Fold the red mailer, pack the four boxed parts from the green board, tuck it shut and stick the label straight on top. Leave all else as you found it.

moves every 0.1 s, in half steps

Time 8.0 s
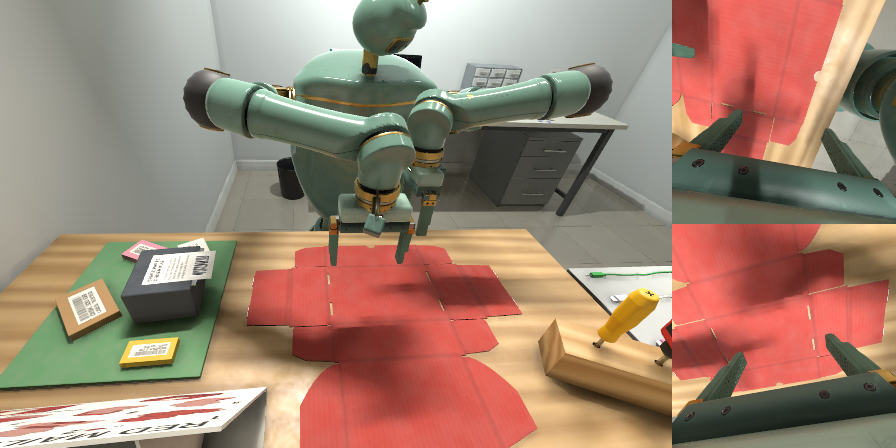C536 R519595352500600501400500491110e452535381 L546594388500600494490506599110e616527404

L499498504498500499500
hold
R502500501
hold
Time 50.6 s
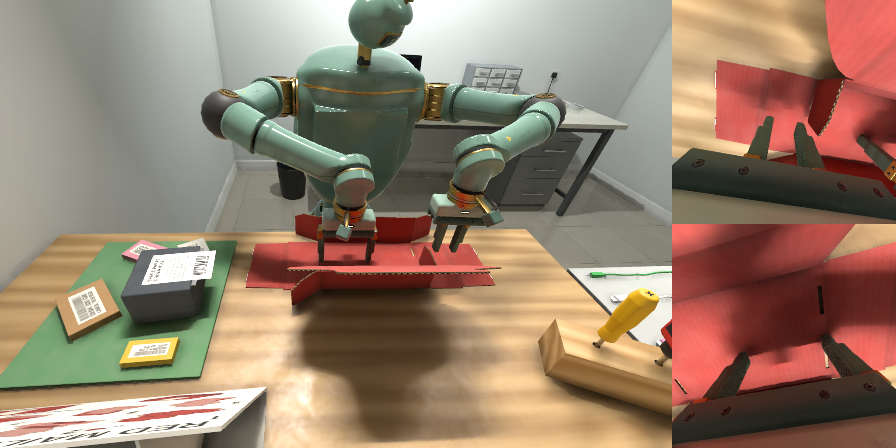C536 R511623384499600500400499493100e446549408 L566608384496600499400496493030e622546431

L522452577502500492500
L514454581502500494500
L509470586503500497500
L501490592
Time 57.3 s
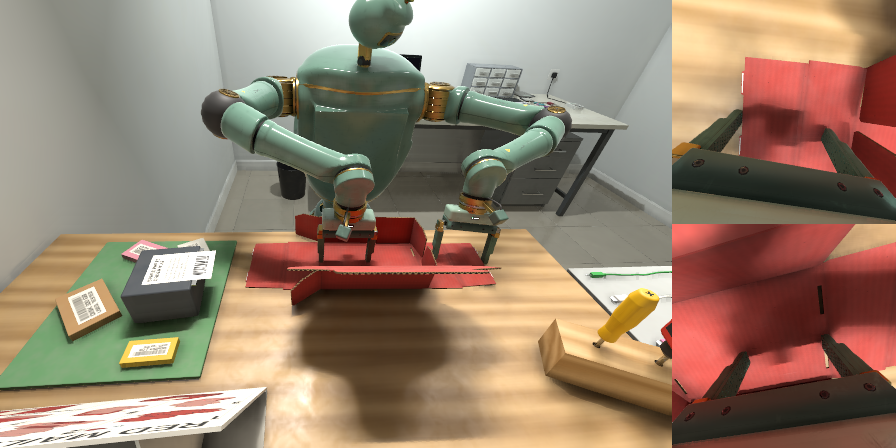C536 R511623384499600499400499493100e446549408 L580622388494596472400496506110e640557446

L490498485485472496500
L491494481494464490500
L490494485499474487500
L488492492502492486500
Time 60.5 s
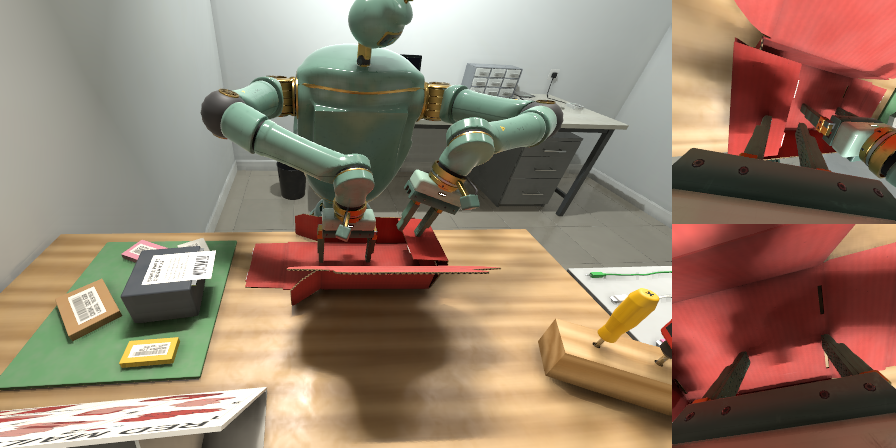C536 R511623383499600499400499493100e446549408 L545600386465593498407464494029e622550431

L521512498500500485481
L521510498501500482500
L520508497502500478491
L515508498502500471500
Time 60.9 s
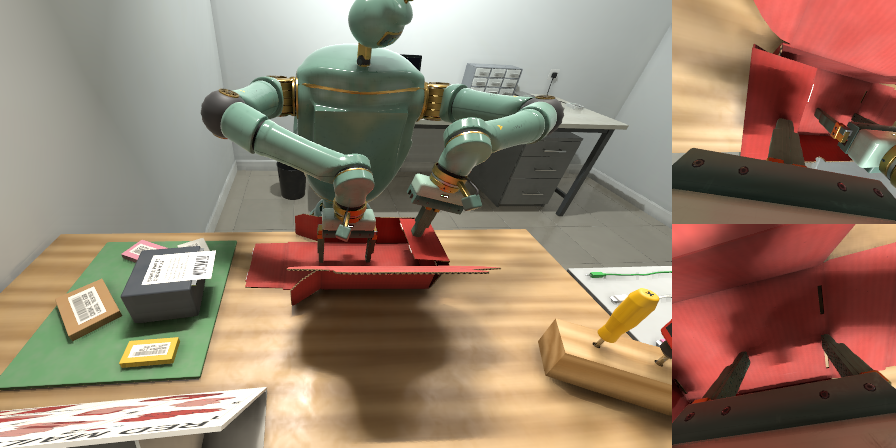C536 R511623383499600499400499493100e446549408 L549602386477597499403477494000e620547430

L511504497502500471500
L507502498501500482500
L502502499501500490500
L501502498501500484500
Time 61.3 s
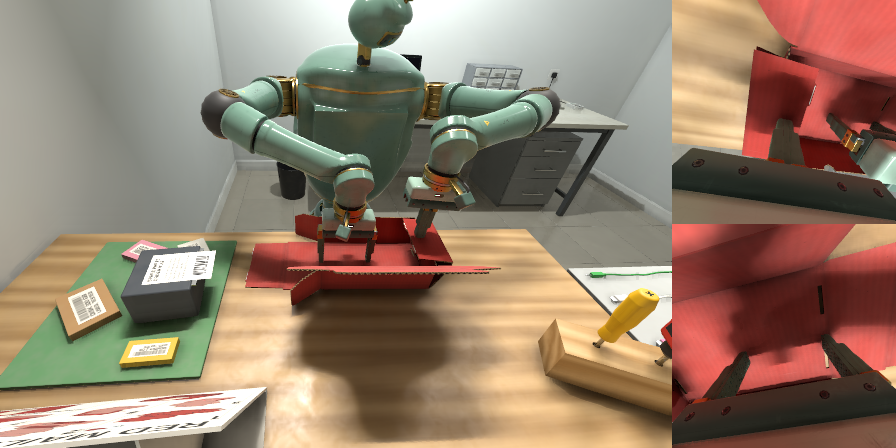C536 R511623383499600500400499493100e446549408 L551603386492600500401492494000e614542427

L503500497500500477522
L511498499501500484500
L521498500502500494540
L525500501501500502521
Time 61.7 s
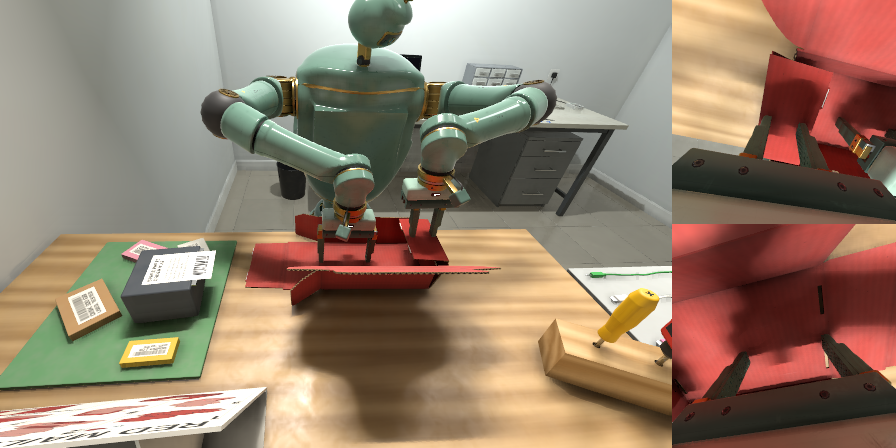C536 R511623383499600499400499493100e446549408 L553602386503600500400503494040e611539427

L525500501500500506524
L525502501499500510500
L523502500499500516512
L519506499500500523500
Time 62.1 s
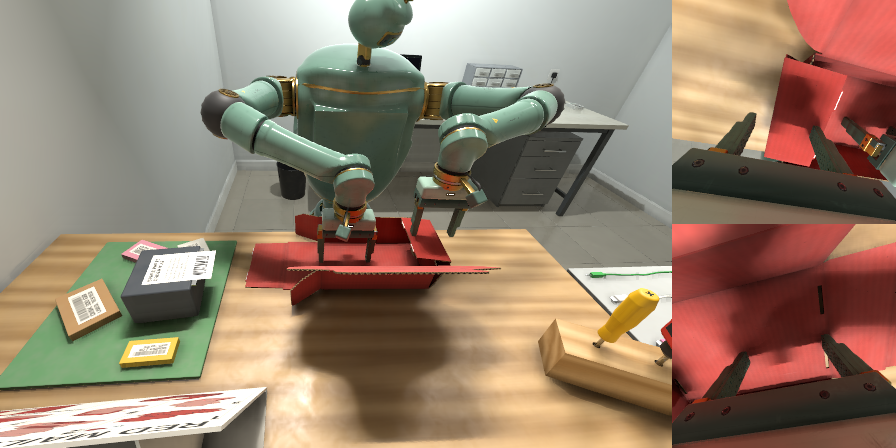C536 R511623383499600500400499493100e446549408 L559602387495600500400495494076e619542430

L513508499499500527500
L506510500498500529500
L498510499499500533500
L492510500499500533500
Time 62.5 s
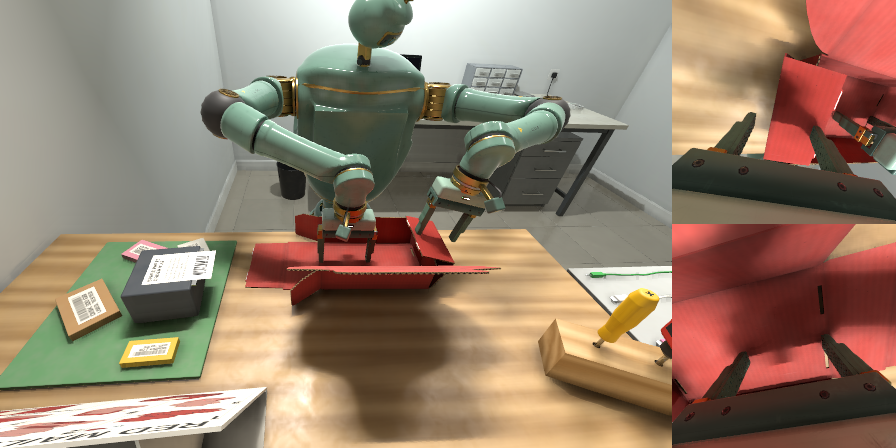C536 R511623383499600500400499493100e446549408 L560603387472596499404472494076e629549436

L486510498498500530488
L474508497499502525500
L466504496504502516479
L462504495506502510500
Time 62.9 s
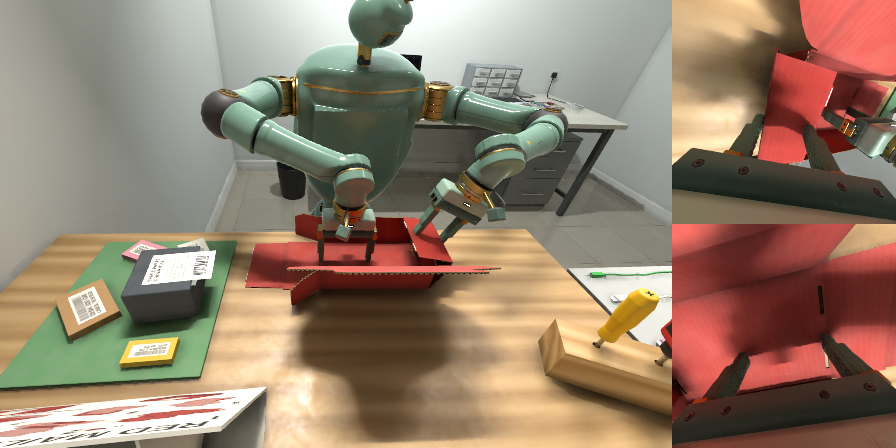C536 R511623383499600499400499493100e446549408 L555604386455589499411455495055e632556437

L464504496
L475508499505502489500
L489510501509502476500
L495508503509502469500
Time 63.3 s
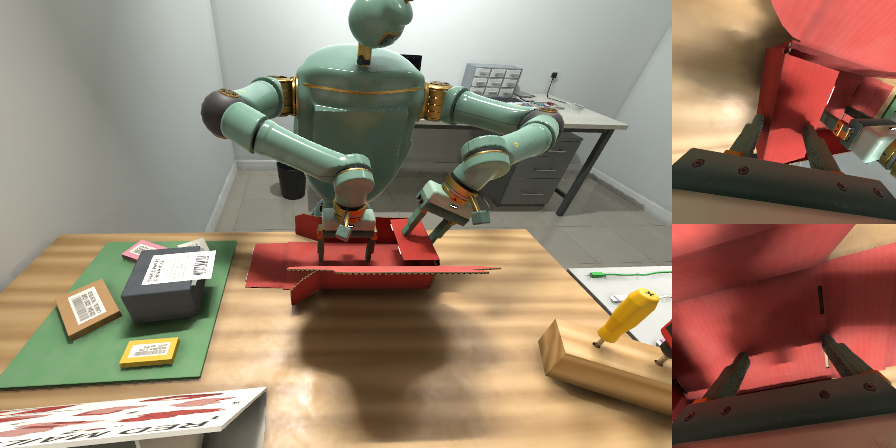C536 R511623384499600500400499493100e446549408 L550606387461592504408462494055e625554432

L498508501509502469503
L498508501510502478500
L499508504510504486500
L501508504511504491500
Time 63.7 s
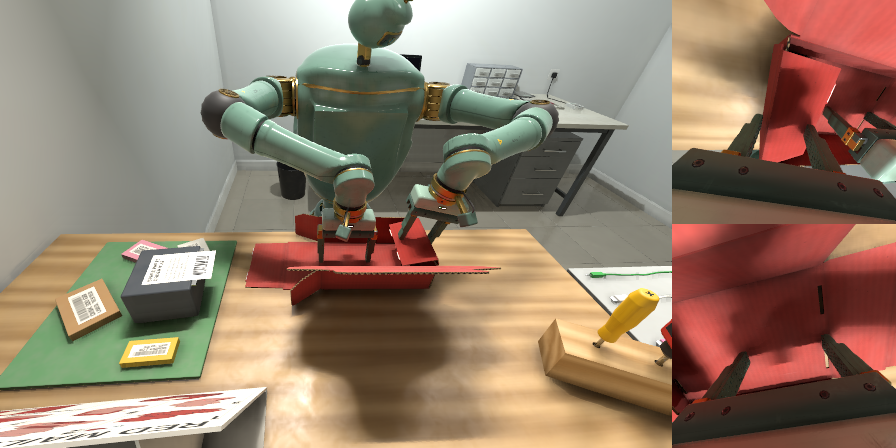C536 R511623384499600500400499493100e446549408 L549607388478597511403478494058e617549428

L501508504513502491500
L499508504513502491500
L499510504513502491496
L501510504513502491500
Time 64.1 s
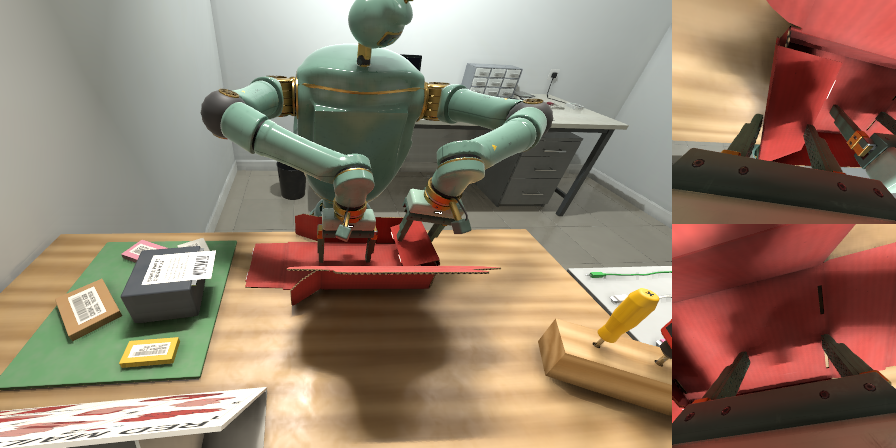C536 R511623384499600500400499493100e446549408 L549609389484597521401485494058e612548425

L501512504513502491494
L501512504513500489500
L501512504513500489500
L503512505513502491500
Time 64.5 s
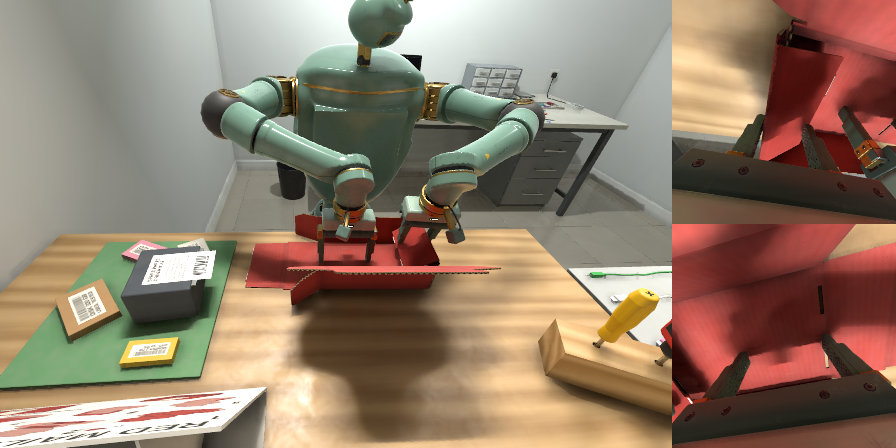C536 R511623384499600500400499493100e446549408 L549611390492595530400493493052e606548423

L503512505513502491491
L505514505515500492500
L507514506516500494490
L510512503511500497489
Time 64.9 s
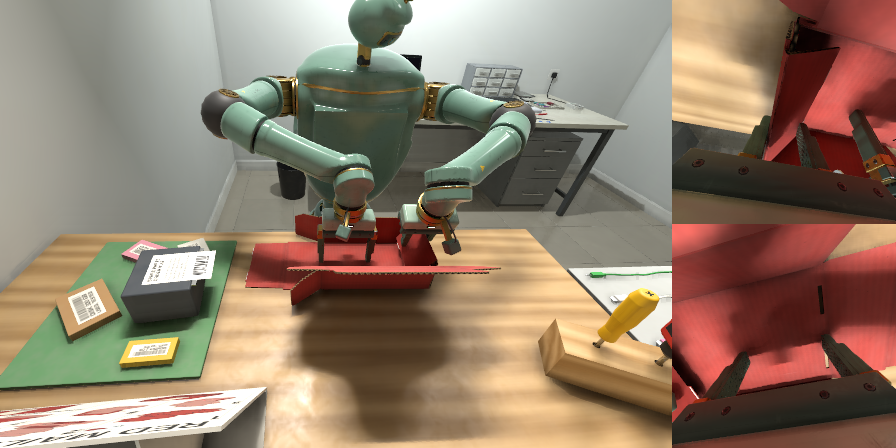C536 R511623384499600499400499493100e446549408 L551613391497591541400499494036e601549421

L510512503504500499490
L514510502501500498490
L514510502501502498490
L518508501501502498490
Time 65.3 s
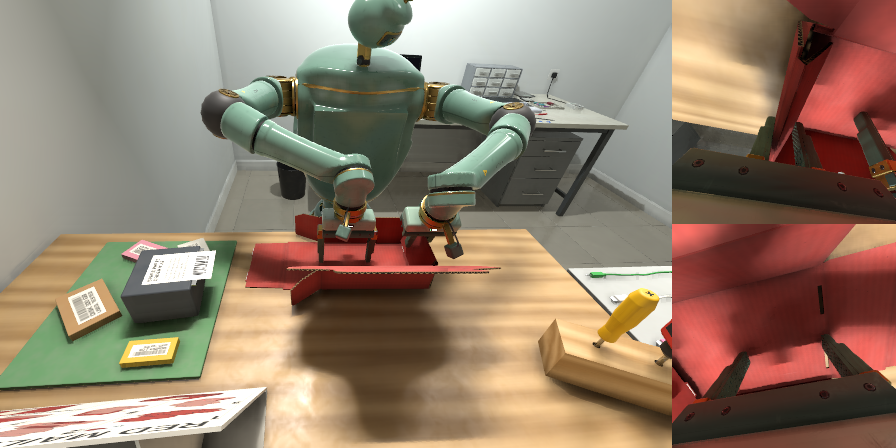C536 R511623384499600500400499493100e446549408 L552614392497591542400499494024e601550421

L518506501501500498490
L516504501501500498490
L513502499501502498491
L511500499501502496492
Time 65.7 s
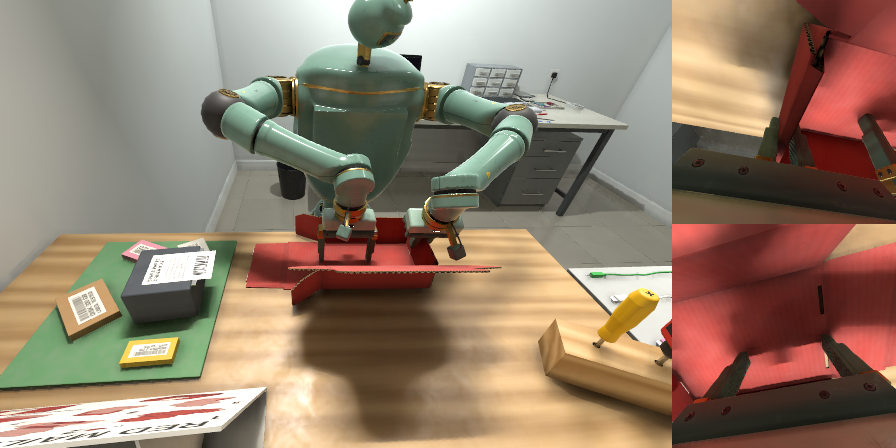C536 R511623384499600500400499493099e446549408 L553615392496591542400498494014e603551422

L509500498501500496493
L507500498499500498494
L507500498499502498504
hold
